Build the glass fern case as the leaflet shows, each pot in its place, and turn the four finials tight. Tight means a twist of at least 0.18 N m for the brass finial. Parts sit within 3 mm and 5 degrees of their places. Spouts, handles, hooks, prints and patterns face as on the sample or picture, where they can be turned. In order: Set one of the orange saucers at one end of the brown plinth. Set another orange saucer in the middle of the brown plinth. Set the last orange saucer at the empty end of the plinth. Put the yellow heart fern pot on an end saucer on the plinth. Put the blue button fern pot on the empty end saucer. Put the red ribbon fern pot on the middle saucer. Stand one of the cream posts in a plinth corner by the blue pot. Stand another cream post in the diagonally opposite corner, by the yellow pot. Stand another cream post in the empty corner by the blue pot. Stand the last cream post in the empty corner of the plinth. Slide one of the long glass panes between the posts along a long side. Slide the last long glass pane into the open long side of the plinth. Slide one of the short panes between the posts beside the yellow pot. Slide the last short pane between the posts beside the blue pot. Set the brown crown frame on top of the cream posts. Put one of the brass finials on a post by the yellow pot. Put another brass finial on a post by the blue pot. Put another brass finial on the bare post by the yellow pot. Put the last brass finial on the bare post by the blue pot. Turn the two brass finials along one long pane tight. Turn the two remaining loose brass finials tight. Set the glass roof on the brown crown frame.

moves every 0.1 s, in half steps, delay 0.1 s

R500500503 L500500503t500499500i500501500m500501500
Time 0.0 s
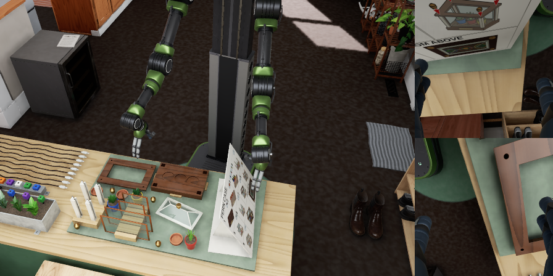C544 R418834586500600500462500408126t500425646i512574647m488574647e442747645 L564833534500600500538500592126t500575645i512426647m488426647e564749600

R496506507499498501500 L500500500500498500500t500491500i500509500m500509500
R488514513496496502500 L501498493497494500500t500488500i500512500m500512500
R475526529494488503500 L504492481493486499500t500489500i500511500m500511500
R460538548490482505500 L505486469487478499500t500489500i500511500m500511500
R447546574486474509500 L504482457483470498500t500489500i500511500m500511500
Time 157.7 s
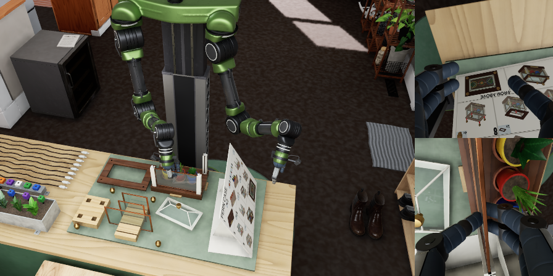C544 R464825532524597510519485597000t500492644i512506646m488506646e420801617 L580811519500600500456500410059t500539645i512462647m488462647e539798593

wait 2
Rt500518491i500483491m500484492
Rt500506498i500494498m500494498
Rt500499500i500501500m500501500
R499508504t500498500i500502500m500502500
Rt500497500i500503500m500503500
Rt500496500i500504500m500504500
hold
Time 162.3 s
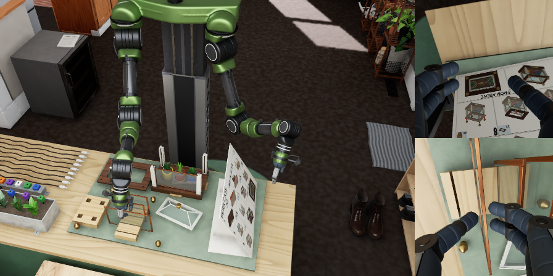C544 R414830481503599513521487597013t500484645i512514646m488514646e411777577 L580811518500600500456500410059t500539645i512462647m488462647e539798593

hold
R499504501500500500500
hold
Rt500504500i500496500m500497500
Rt500505500i500495500m500496500
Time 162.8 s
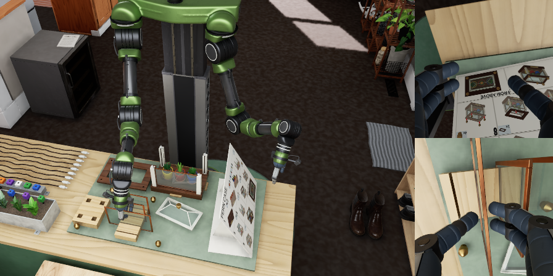C544 R414831481503599513521487597013t500485645i512514646m488514646e411777577 L580811518500600500456500410059t500539645i512462647m488462647e539798593

Rt500505500i500495500m500496500
Rt500505500i500495500m500496500
Rt500505500i500495500m500496500
Rt500501500i500499500m500495500
Rt500502499i500498499m500499500
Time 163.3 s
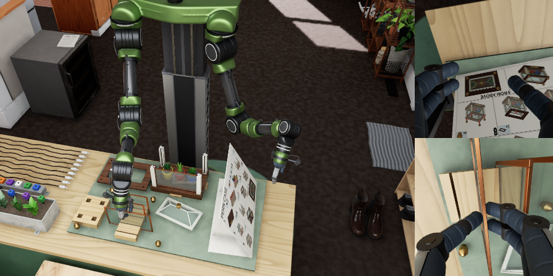C544 R414831481503599513521487597002t500490646i512509647m488509647e411777577 L580811518500600500456500410059t500539645i512462647m488462647e539798593

Rt500512494i500491495m500492496
Rt500522488i500483492m500485492
Rt500527483i500478489m500480489
hold
R500496503
R500488503t500525485
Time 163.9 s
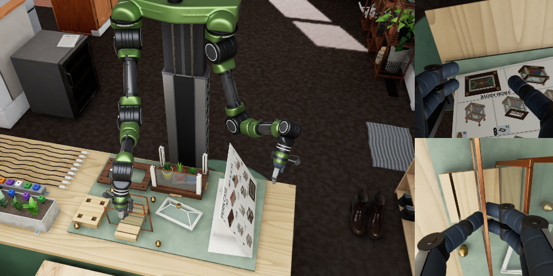C544 R414831481503599513521487597000t500493644i512508646m488508646e411777577 L580811518500600500456500410059t500539645i512462647m488462647e539798593

R499478501
R499468501
R499458501
R497452503
R497450503
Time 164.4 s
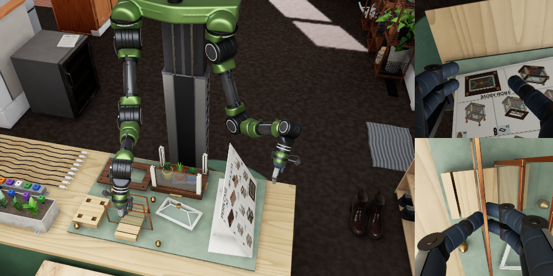C544 R414827481503599513521487597000t500493644i512508646m488508646e411777577 L580811518500600500456500410059t500539645i512462647m488462647e539798593

R497456503
R500466503
R500476503
hold
hold
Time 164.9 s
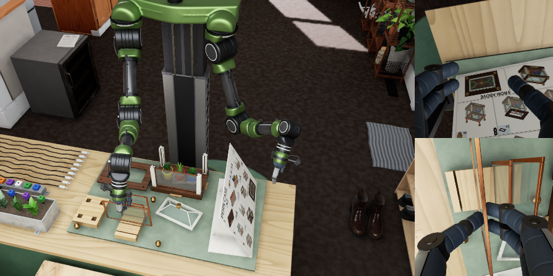C544 R414819481503599513521487597000t500493644i512508646m488508646e411776576 L580811518500600500456500410059t500539645i512462647m488462647e539798593

hold
R497498503
hold
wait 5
R499496504 L497496503
R499486504e500482494 L497488503e503484494
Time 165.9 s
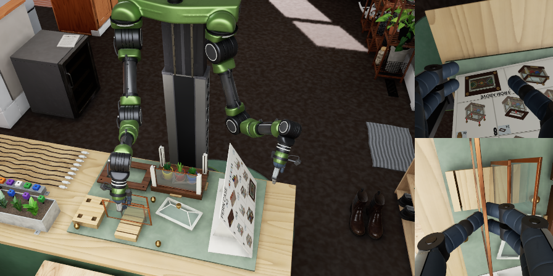C544 R414818481503599513521487597000t500493644i512508646m488508646e411776576 L580811518500600500456500410059t500539645i512462647m488462647e539798593

R497472503t500524486i500478489m500480489e500466494 L497472503e503468494
R497454503e500450494 L499456504e503452494
R497440503e500440494 L499442504e505444491
R499434504e501438493 L499434504e507440490
R499436504e501438493 L500436503e505440491
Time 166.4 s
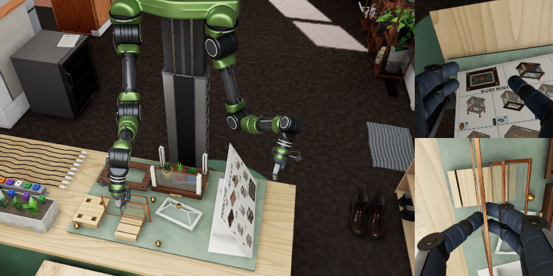C544 R414811481503599513521487597000t500493644i512507646m488508646e411770576 L580803519500600500456500410059t500539645i512462647m488462647e540792593

R499442501e501438493 L499442501e504440493
R499444501e500438494 L499446501e503442494
R499442501e501438493 L499444501e504442493
R497444503e500438494 L497444503e504442493
R497446503e500438494 L499446504e503442494
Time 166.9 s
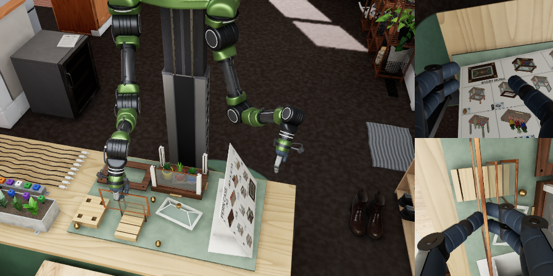C544 R414797481503599513521487597000t500493644i512507646m488508646e411757576 L580790518500600500456500410059t500539645i512462647m488462647e540779593

R499446504e500438494 L499444504e503442494
R499446504e500438494 L499446504e503442494
R500446503e500438494 L499448501e503442494
R499452501e501440496 L499454501e500444497
R499466501e501450496 L497468503e499454499
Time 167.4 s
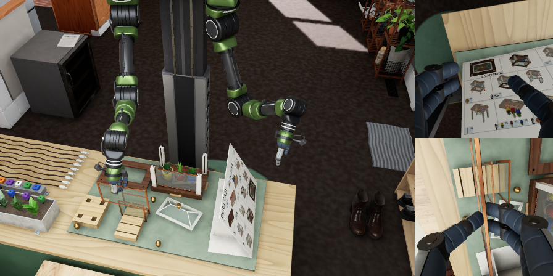C544 R414788481503599513521487597000t500493644i512507646m488508646e411748576 L580780518500600500456500410059t500539645i512462647m488462647e540770593

hold
hold
hold
hold
R505496513
R514496526 L500498503
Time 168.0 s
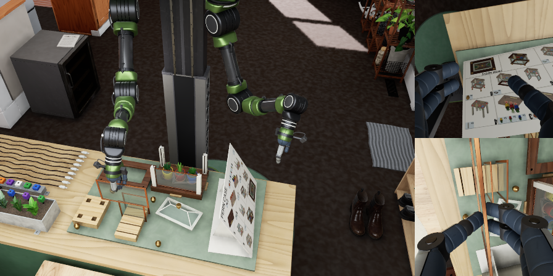C544 R414785481503599513521487597000t500493644i512507646m488508646e411743577 L579777518500600500456500410059t500539645i512462647m488462647e539765593

R528496549
R542496569
R558496590497500500500
R566496605
R571498614
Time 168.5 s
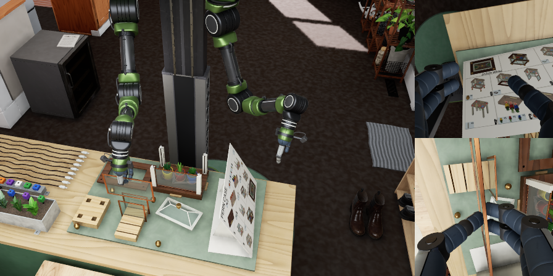C544 R420784490503599512521488597000t500493644i512507646m488508646e414750584 L580777518500600500456500410059t500539645i512462647m488462647e539764593

R573496618
R574498619500502500500
R576496618
R576498618
R576498618
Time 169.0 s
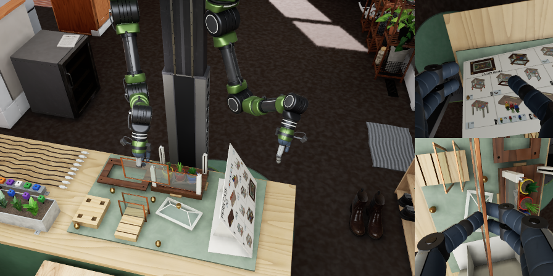C544 R437783515502599510522489597000t500493644i512507646m488508646e419763605 L580777519500600500456500410059t500539645i512462647m488462647e539764593

R576498618
R576500618t500523487i500478488m500479489 L497500503
R576504618
R576508618503498500500
R576510618
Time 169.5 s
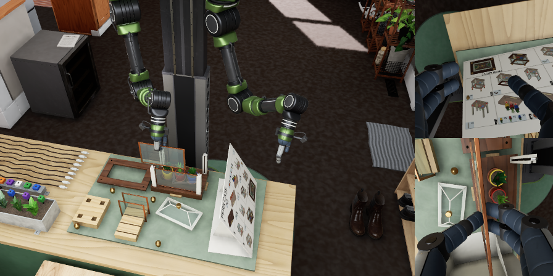C544 R453784538502599510522489597000t500493645i512507646m488508646e421768620 L580777519500600500456500410059t500539645i512462647m488462647e539764593

R574512617504498498500
R567512607
R560512594
R546510574
R533508553
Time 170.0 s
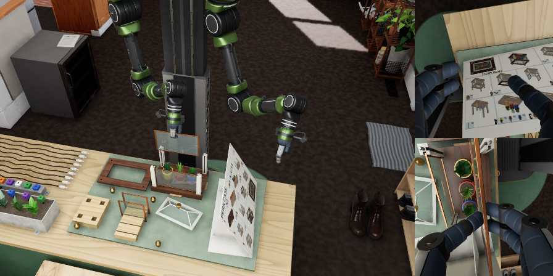C544 R467786560503599512521488597000t500493645i512507646m488508646e421770630 L580777519500600500456500410059t500539645i512462647m488462647e539764593

R518504531503500500500
R508502515
R502500507501500499500
hold
hold
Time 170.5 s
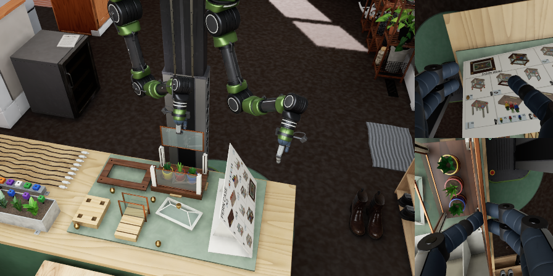C544 R471787565503599513521487597000t500493645i512507646m488508646e421770631 L580777518500600500456500410059t500539645i512462647m488462647e539764593

hold
R499502501
hold
R499504501501502501500
R499504501
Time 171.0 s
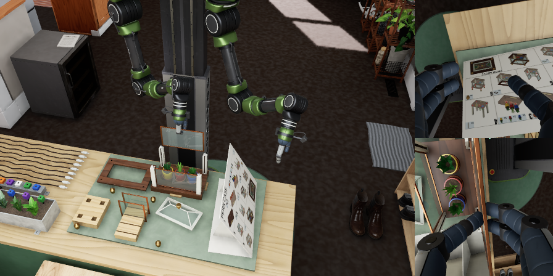C544 R471787565503599513521486597000t500493645i512507646m488508646e421770631 L580777519500600500456500410059t500539645i512462647m488462647e539764593

R499506501
R499506501
R497510503
R497516503
R497522503
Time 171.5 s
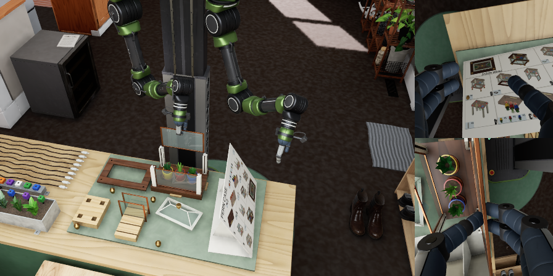C544 R471789565503599514522486597000t500493645i512507646m488508646e420771631 L580777518500600500456500410059t500539645i512462647m488462647e539764593

R499524504
R499524504
R500522503
R499516501
R499512501
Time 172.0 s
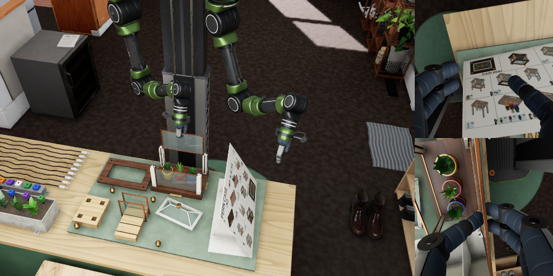C544 R471793565503599514522486597000t500493645i512507646m488508646e419771632 L580777518500600500456500410059t500539645i512462647m488462647e539764593

Rm500479488
hold
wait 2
R497506503
R497514503
R497528503
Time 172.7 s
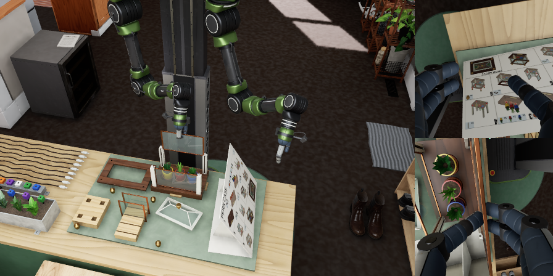C544 R471794565503599514522486597000t500493645i512507646m488507646e419771633 L580777518500600500456500410059t500539645i512462647m488462647e539764593

R497542503
R500556503
R500566503
R500570503
R497572503
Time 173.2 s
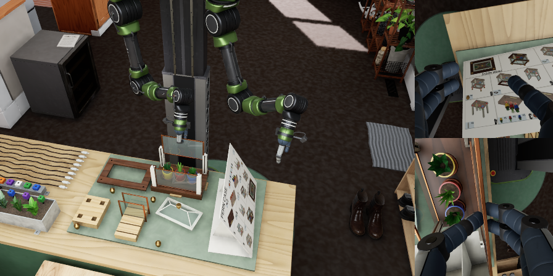C544 R471803565502599514522486597000t500493645i512507646m488507646e417771635 L580777518500600500456500410059t500539645i512462647m488462647e539764593

R497572503
R497572503
R497566503
R497558503
R499548501
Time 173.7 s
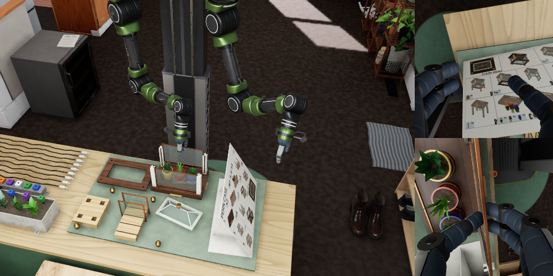C544 R471817565502599514522486597000t500493645i512507646m488507646e415772637 L580777518500600500456500410059t500539645i512462647m488462647e539764593

R499536501
R499526501
R500516503
hold
hold
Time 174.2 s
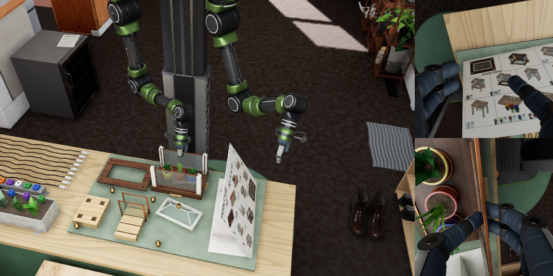C544 R471824565502599514522486597000t500493644i512507646m488507646e415772637 L580777518500600500456500410059t500539645i512462647m488462647e539764593

hold
R497506503t500517491i500483491m500483491
Rt500506498i500494498m500494498
Rt500499500i500501500m500501500
Rt500498500i500502500m500502500
Rt500497500i500503500m500503500
Rt500496500i500504500m500504500
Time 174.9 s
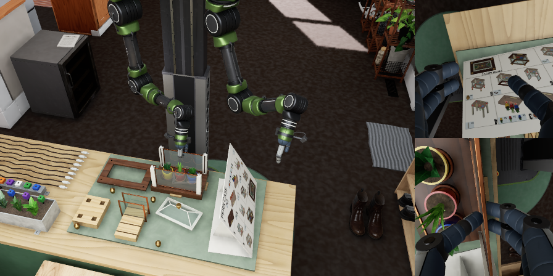C544 R471825565503599514522486597002t500490645i512509647m488510646e415772637 L580777519500600500456500410059t500539645i512462647m488462647e539764593

Rt500495500i500505500m500505500
R499500501m500503500
R499498501t500495500i500504500m500504500
R499492501t500491500i500509500m500509500
R499484501
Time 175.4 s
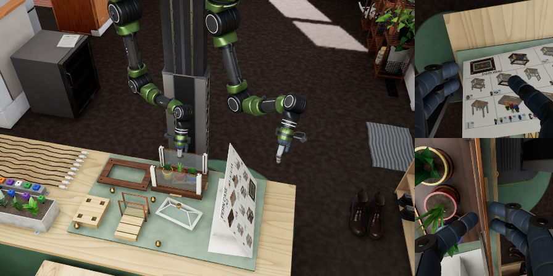C544 R471825565503599514522486597015t500484645i512515647m488515646e414772637 L580777519500600500456500410059t500539645i512462647m488462647e539764593

R499468501
R497454500
R493446493
R484448482t500503500i500496500m500497500
R468460461i500495500m500496500
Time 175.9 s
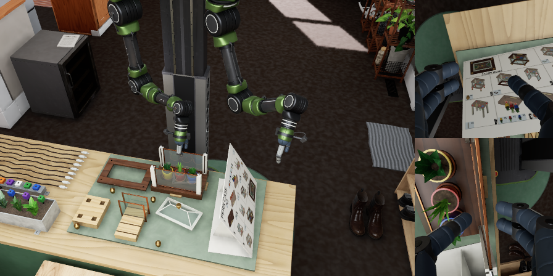C544 R470817564503599514522486597029t500477645i512522647m488523646e415772637 L580777519500600500456500410059t500539645i512462647m488462647e539764593

R450476439t500504500i500495500
R434492419499500499500t500504500i500495500m500496500
R422504402i500496500m500496500
R415510392497500500500t500503501m500496501
R410512388t500502499i500498499m500499499
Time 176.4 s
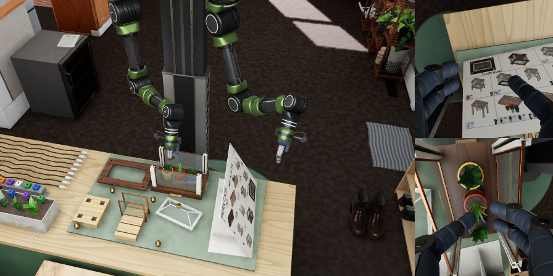C544 R458814547503599514522486597016t500483645i512515647m488516646e416771630 L580777518500600500456500410059t500539645i512462647m488462647e539764593

R410514388t500509497i500493498m500494498
R409516390t500502499i500498499m500498499
R407518391t500505499i500496499m500495499
R405518391t500496502i500503501m500502501
R402520394t500497502
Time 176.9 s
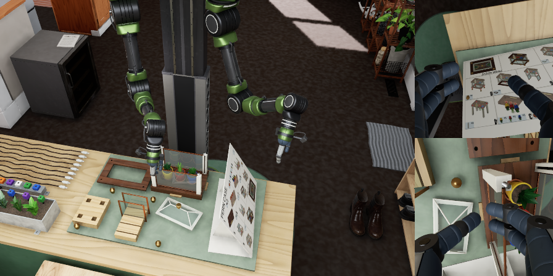C544 R440817524503599513522486597006t500488644i512511645m488512645e416767616 L580777518500600500456500410059t500539645i512462647m488462647e539764593

R402524397
R408526408499498499500m500501501
R418528420
R437524441
R456520462
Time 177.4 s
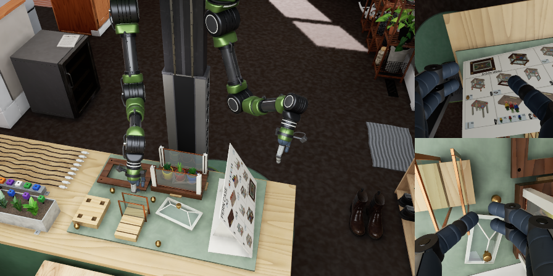C544 R422822505504599514521486597012t500485646i512514646m488515647e413761601 L580777518500600500456500410059t500539645i512462647m488462647e539764593

R475512480499500501500
hold
hold
hold
hold
hold
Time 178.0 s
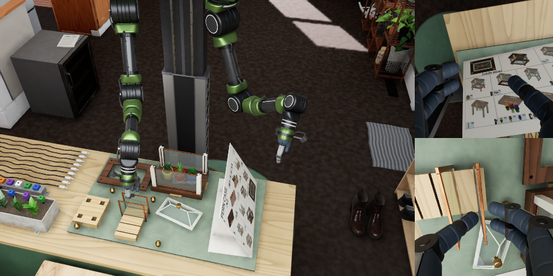C544 R419823503503599513521486597012t500485646i512514646m488514647e412760598 L580777518500600500456500410059t500539645i512462647m488462647e539764593

R499502501
hold
R500502500
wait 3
R499506504
R499514504
R497524506
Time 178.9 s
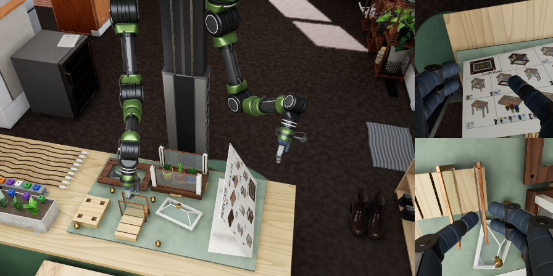C544 R419824502503599513521487597012t500485646i512514646m488514647e412760598 L580777518500600500456500410059t500539645i512462647m488462647e539764593

R499532504
R497534503
R497534503
R497528503
R497520503
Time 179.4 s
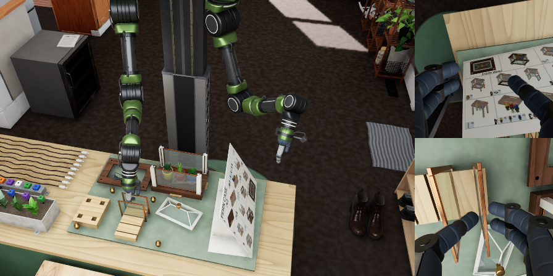C544 R419830503503599513521486597012t500485646i512514646m488514647e412759598 L580777518500600500456500410059t500539645i512462647m488462647e539764593

hold
hold
hold
R500502503t500504500i500497500m500496500
Rt500505500i500496500m500495500
Rt500505500i500496500m500495500
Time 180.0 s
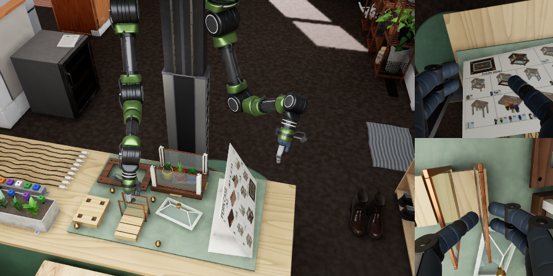C544 R419831503503599513521487597011t500485646i512514646m488514647e412759597 L580777519500600500456500410059t500539645i512462647m488462647e539764593

Rt500505500i500496500m500495500
Rt500505500i500496500m500495500
Rt500501500i500496500m500499500
Rt500506497i500496498m500495498
Rt500516491i500489494m500487493
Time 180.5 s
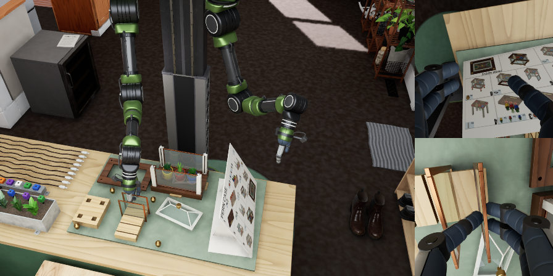C544 R419831503503599513521487597001t500490646i512509647m488509647e412759597 L580777519500600500456500410059t500539645i512462647m488462647e539764593

Rt500525484i500482490m500480489
Rt500526483i500480489m500479488
Rt500525485m500479489
R499494501i500480490
R499486501
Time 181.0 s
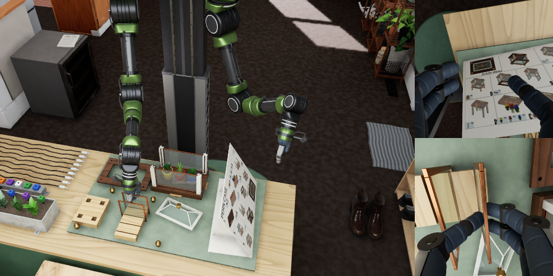C544 R419831503503599513521486597000t500493644i512508646m488508646e412759597 L580777518500600500456500410059t500539645i512462647m488462647e539764593

R499474501
R499462501
R497450503
R493440502
R483432503499502499500
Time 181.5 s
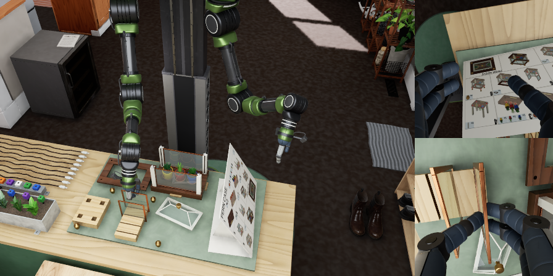C544 R419825503503599513521487597000t500493644i512508646m488508646e412760599 L580777518500600500456500410059t500539645i512462647m488462647e539764593

R473428505497506497500
R455422507494508497500
R438416508493510496500
R421412505490514496500
R409412500490516496500
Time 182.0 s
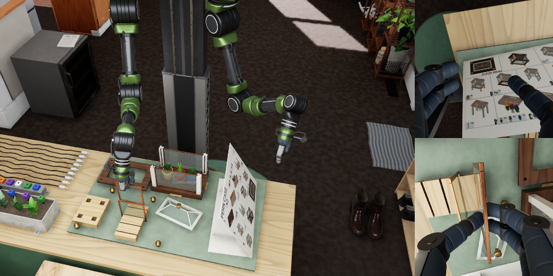C544 R412809503505599509525490596000t500493644i512508646m488508646e409762602 L580777518500600500456500410059t500539645i512462647m488462647e539764593

R399426490491518497500
R392444478492520500500
R386472464493522502500
R384494454494524503500
R390510451496522504500
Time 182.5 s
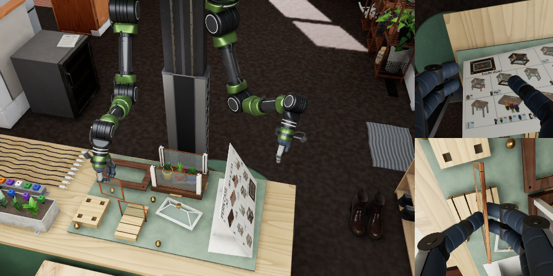C544 R391797499507600502538495592000t500493644i512508646m488508646e402759598 L580777519500600500456500410059t500539645i512462647m488462647e539764593

R401516454497518506500
R424516464499514504500
R447512475497510503500
R470508488
Rt500523486i500480489
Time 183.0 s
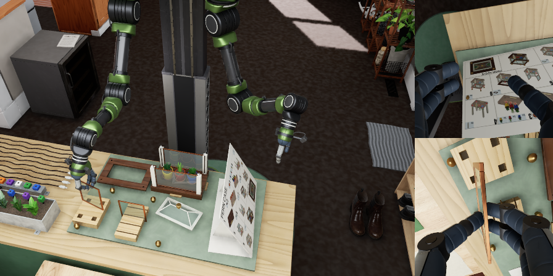C544 R375800490505600501548497588000t500493644i512508646m488508646e396754591 L579777518500600500456500410059t500539645i512462647m488462647e539764593

R494502500
hold
hold
hold
B500502500
B500507500
